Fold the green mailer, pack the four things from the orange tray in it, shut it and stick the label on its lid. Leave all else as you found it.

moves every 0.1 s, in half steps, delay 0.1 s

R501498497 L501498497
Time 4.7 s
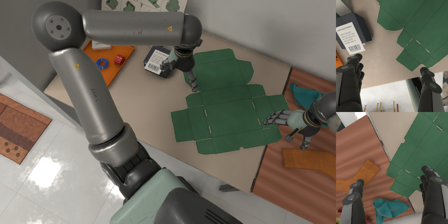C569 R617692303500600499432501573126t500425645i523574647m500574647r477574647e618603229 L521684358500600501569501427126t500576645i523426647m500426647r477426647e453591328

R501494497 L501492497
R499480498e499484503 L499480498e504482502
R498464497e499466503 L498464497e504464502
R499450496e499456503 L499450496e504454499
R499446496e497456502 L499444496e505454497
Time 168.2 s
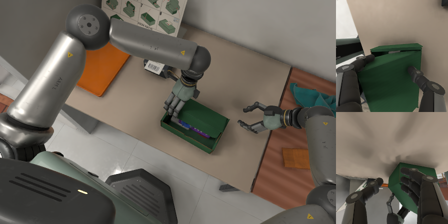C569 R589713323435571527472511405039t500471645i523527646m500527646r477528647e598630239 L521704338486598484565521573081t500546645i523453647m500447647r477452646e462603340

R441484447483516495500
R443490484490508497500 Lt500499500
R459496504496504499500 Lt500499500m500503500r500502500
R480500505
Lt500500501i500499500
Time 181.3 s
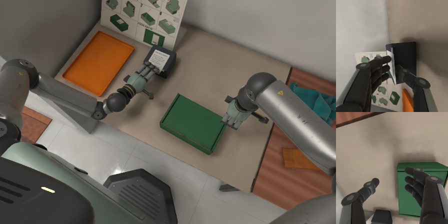C569 R574699324509598515449518416058t500461645i523537647m500537646r477538646e591599250 L492717383557524579474596489008t500514645i523490647m500489647r477488647e391658341

Lt500495500i500505500m500505500r500505500
Lt500495500i500500499m500505500r500505500
Lt500498499i500502499m500501500r500501500
Lt500495498i500505498m500501499r500501499
Lt500494497i500507498m500502498r500501499
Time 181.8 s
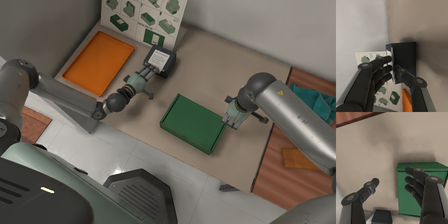C569 R574699324509598515449518416058t500461645i523537647m500537646r477538646e591599250 L492717383557524579475596489000t500511646i523491647m500494647r477494647e391658341

Lm500503498
Lt500493497i500507498r500502499
Li500504498m500505498
hold
hold
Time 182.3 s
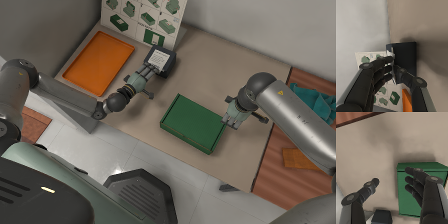C569 R574699324509598515449518416058t500461645i523537647m500537646r477538646e591599250 L492716384557524579475596489000t500509645i523494647m500493646r477496645e391658341

Li500504499
L501500496
hold
hold
hold
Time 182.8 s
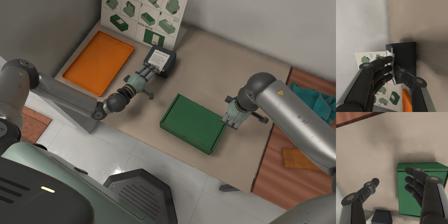C569 R574699324509598515449518416058t500461645i523537647m500537646r477538646e591599250 L492717383557524579475596489000t500509645i523493647m500494646r477496645e391658341

L492496484
L487494469
L480492462
L480486461
L478480457i500502499e490500495
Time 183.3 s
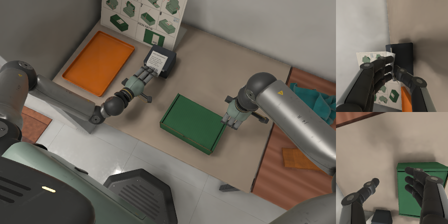C569 R574699324509598515449518416058t500461645i523537647m500537646r477538646e591599250 L490716378557524579474596489000t500508644i523496646m500494646r477496645e389659340

L477476453t500496498e483506487
L480462456e469510477
L482448462e461510474
L495438468e468510475
L508438469e482520474
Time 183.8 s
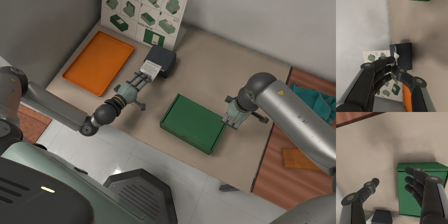C569 R574699324509598515449518416058t500461645i523537647m500537646r477538646e591599250 L484708367557525578474596488000t500508644i523497646m500494646r477496645e381660335

L533446456499500496500e506546464
L555458440498502494500e531574449
L566466430498502494500e550592431
L571472424e561600415
L571482424500500494500e566596398
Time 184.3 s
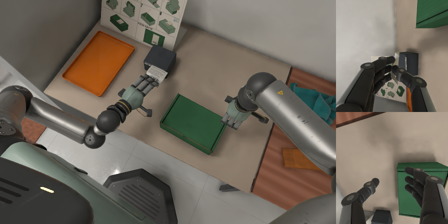C569 R574699324509598515449518416058t500461645i523537647m500537646r477538646e591599250 L495695354559525577477596487000t500508644i523497646m500494646r477496645e385675323

L569494427500502494500e562582389
L571502426498502494500e563570378
L571506426498502494500e563554372
L571506424498502494500e565536385
L572506423498502494500
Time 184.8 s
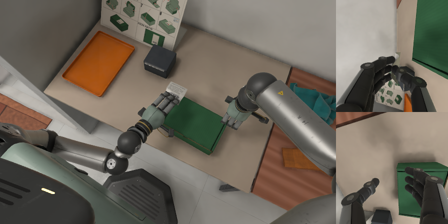C569 R574699324509598515449518416058t500461645i523537647m500537646r477538646e591599250 L515693333561523576481597485000t500508644i523497646m500494646r477496645e402696291

L573504425498502494500
L568506429496504495500e562508425
L549516447492504496500e539502435
L530526466490502497500
L512518485
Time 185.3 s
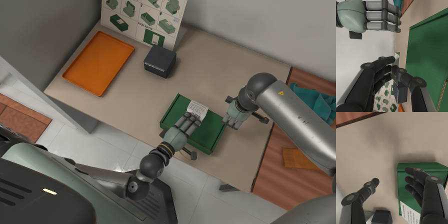C569 R574699324509598515449518416058t500461645i523537647m500537646r477538646e591599250 L534696314563524574485597482000t500508644i523497646m500494646r477496645e418700270

hold
hold
hold
Lt500497499
hold
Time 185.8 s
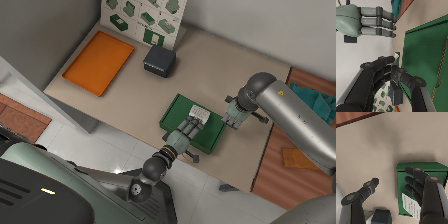C569 R574699324509598515449518416058t500461645i523537647m500537646r477538646e591599250 L536699313564525573486597480000t500508644i523497646m500494646r477496645e419700268

hold
L496498501
hold
hold
hold
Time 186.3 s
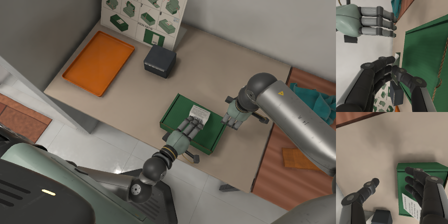C569 R574699324509598515449518416058t500461645i523537647m500537646r477538646e591599250 L535699313564525573485597480000t500508644i523497646m500494646r477496645e419700268

L501506497499510496500
L503516497494520496500
L500522500490516501500
L496524499487508507500
L494522496484504514500
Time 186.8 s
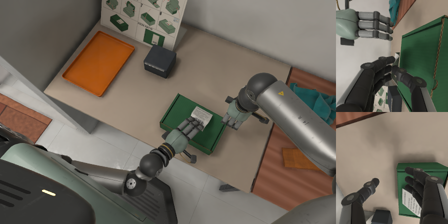C569 R574699324509598515449518416058t500461645i523537647m500537646r477538646e591599250 L536702313570527566484596477000t500508644i523497646m500494646r477496645e414700274

L494518496481504519500
L495514498481504519500
L493514498483504517500
L496508499489502510500
hold
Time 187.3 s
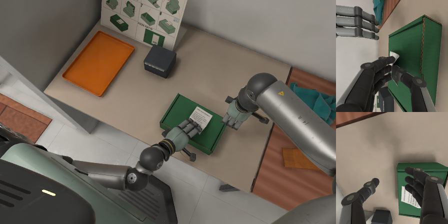C569 R574699323509598515449518416058t500461645i523537647m500537646r477538646e591599250 L535708312567548557469588463000t500508644i523497645m500494646r477496645e416700273

L497498499
hold
R492500503
R463508522
R434516542
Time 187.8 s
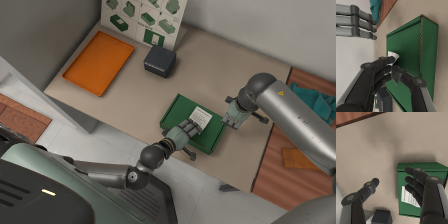C569 R574699324509598515449518416058t500461645i523537647m500537646r477538646e591599251 L535708312566550556467586462000t500508644i523497645m500494646r477496645e417700272

R419520552e451512572
R420520550
R432522541
R452524528
R473530514
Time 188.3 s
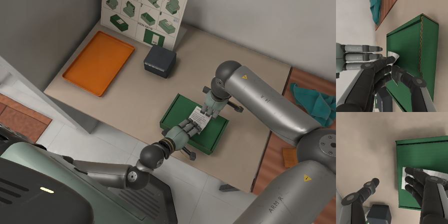C569 R556705336510598515449518416058t500461645i523537647m500537646r477538646e579603267 L535708312566550556467586462000t500508644i523497645m500494646r477496645e417700272

R491534503
R497538499
R499534498 Lt500498499
R499530498r500500501 Lt500498499m500501500
Rm500501501 Lt500499499m500499500r500499500
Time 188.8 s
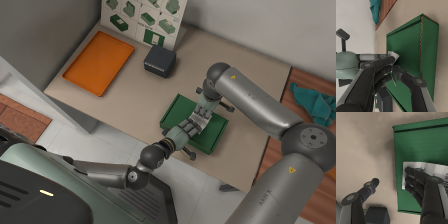C569 R552712338509599514449517415058t500461645i523537646m500537646r477537645e576608271 L535708312566550556467587462000t500509645i523497645m500494646r477496645e417700272

Rm500502502 Lt500499499i500499500m500498500
R503526501504502499500i500503502r500502502 Lt500500499i500498500m500498500r500498500
Rm500503502r500503502 Lm500498500r500498500
Ri500504502r500503502 Lt500502499i500496500m500496500r500496500
Rm500503502r500503502 Lt500506499i500491501m500493500r500492501
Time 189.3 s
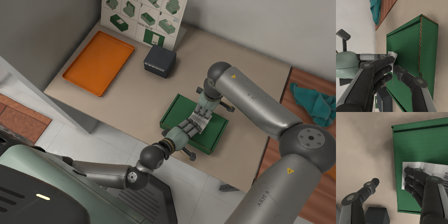C569 R552712338508599513449515415057t500461645i523536646m500536646r477536646e576608271 L535708312566550556467587462001t500511645i523496645m500492646r477495645e417700273

Ri500504502 Lt500510499i500488501m500491500r500489501
Rm500504502r500503502 Lt500510499i500490501
Ri500504502 Lt500509499
Rm500504502r500503502 Li500497500r500497500
Ri500504502r500503502 Li500498500
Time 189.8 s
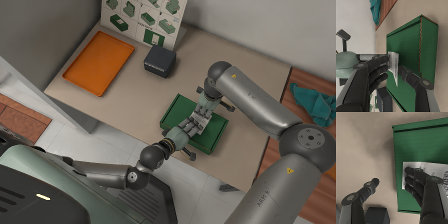C569 R552712338508599513449515415058t500461645i523537646m500537646r477537646e576608271 L535708312566550556467587462022t500522645i523484647m500483646r477484646e417700273

Ri500505502m500504502 L496498495t500501500
R499528498r500503502 L492498490t500499500
Rr500503502 L491500486t500497500
Rr500503502 L488498483t500495499e496502495
L483496476t500494499e493502492
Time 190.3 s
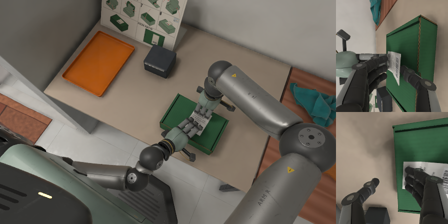C569 R552712339508599512449514415059t500461645i523538647m500538647r477538647e576608271 L534708311566549557468587462026t500526645i523482647m500482646r477482646e416700272

L480496473t500494499e490500484
Rr500502501 L481498471t500494498e489498481
Rm500502501 L484498472t500495499e491498482
Ri500503501 Lt500498500
Ri500503501 L497500499
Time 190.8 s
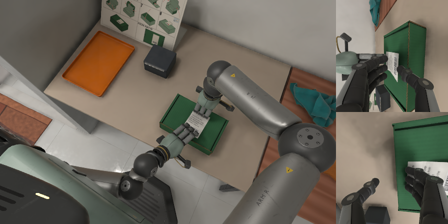C569 R551712339508599513449515416059t500461645i523538647m500538647r477538647e576608272 L530708305566549556467587462020t500520644i523482647m500482646r477482646e413700269

L501500502
Lt500501500
Rm500502501r500503500
hold
L503500501
Ri500502501 L505502502
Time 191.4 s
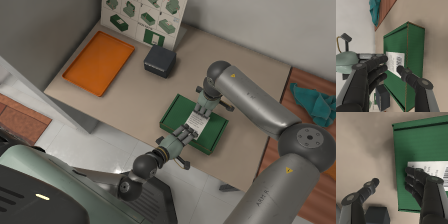C569 R551712339508599513448515416059t500461645i523538647m500538647r477538647e575608272 L530708304566550556467587462020t500520645i523482647m500482646r477482646e413700268

hold
Rm500502501
L500500500
hold
L496504495504504501500
L487514481515514499500
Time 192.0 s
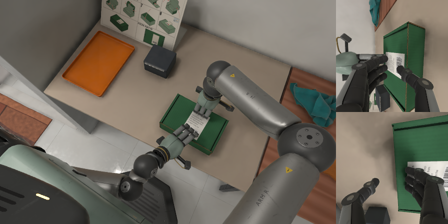C569 R551712339508599513448515416059t500461645i523538646m500538646r477537646e575608272 L530708305566549556467587463020t500520645i523482647m500482646r477482646e414700268

L480524469520520497500
L477528466522522496500
R505524496 L481536471520522495500
R502518495 L490550482514516497500
R502516495r500504501 L499554498508508497500
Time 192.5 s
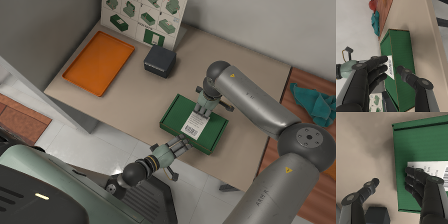C569 R551712339508599513448515416059t500461645i523538646m500538646r477537646e575608272 L525716297577538551465592484020t500520645i523482647m500482646r477482646e399698276

R502514495 L508544510
R500516494 L509528514
R496516489 L505512507
R491516482 Lr500501501
R491516480m500505501 Lr500502501
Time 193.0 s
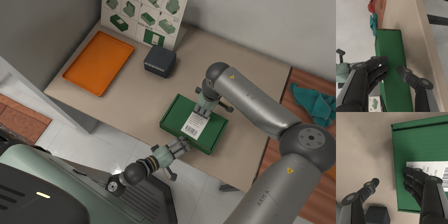C569 R551712338509599514448517416056t500461645i523535647m500535647r477536646e576608271 L526724298579535551466593487020t500520645i523482647m500482646r477480646e397697279

R491514482i500507501r500506501 L504504505499500503500r500503501
Rm500508501r500507501 Le506500511
Ri500508501 Lr500503501
Ri500509501m500509501r500508501 Lr500504501
Ri500510501m500510501
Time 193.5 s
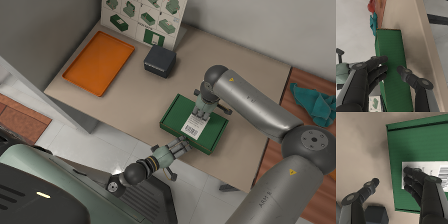C569 R550712336509598515449517416055t500461645i523534647m500534647r477536646e577608270 L526723298578535551466593488020t500520645i523482647m500482646r477481646e397697280

R496514489m500510501r500509501 L504504505r500504501
R490514478i500510501m500510501 L504500505
R486514471i500510501m500510501 L504500505
R484514467502498499500i500510501r500508501e506498494
R484514466m500509501e506498494
R484514466e508508493
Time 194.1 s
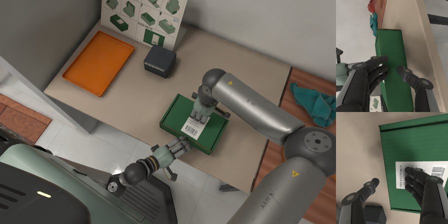C569 R547712332509598515449518416058t500461645i523537647m500538647r477538647e578607269 L526723298578536551466593488020t500520645i523482647m500482646r477483647e397697280

R484514467e508512493
R484514467e506506494
R484514467m500507500
R484514467r500505500
R484512467
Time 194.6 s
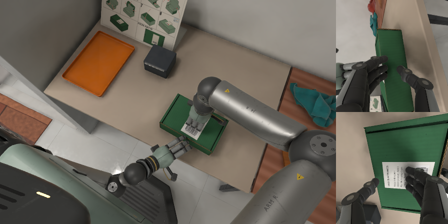C569 R543712326509598515449518416060t500461645i523539647m500539647r477539647e580607267 L526723298578536551466593487020t500520645i523482647m500482646r477483647e397697280

R484512467i500507500m500505500r500504500 Lr500501500
R484512467
R484512467i500506500m500503500r500503500
R486510473r500503501
R491510480i500505501m500503501r500502501
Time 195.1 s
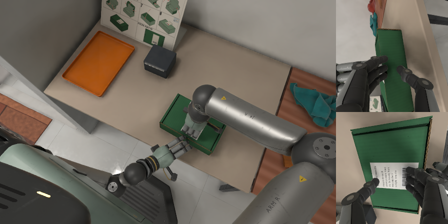C569 R539712318509598515449517416061t500461645i523539646m500540646r477540647e581607266 L526723298578536551466593487020t500520645i523482647m500482646r477482647e397697280

R495510487
Rm500502501
Ri500505501
hold
Rr500504500
R502494493t500499500 L486496503t500503500i500497500m500496500r500497500
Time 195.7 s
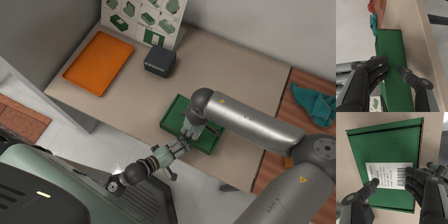C569 R538712317509598515449517416059t500461645i523538647m500538647r477537647e581607266 L526723298578536551466593487020t500520645i523482647m500482646r477482646e397697280

R507464489i500506501 L451482500r500496500
R523440481t500497500m500502500 L427472503i500497500r500495500
R547442464i500499499m500500499r500500499 L419472512t500505500i500495500m500496500r500494500
R569458450t500495500i500500499m500502499r500502500e549468423 L424474525t500503500i500497500r500497500e429466540
R584466445i500500499m500501500e552472407 L427478534t500506500i500494500m500495500r500495500
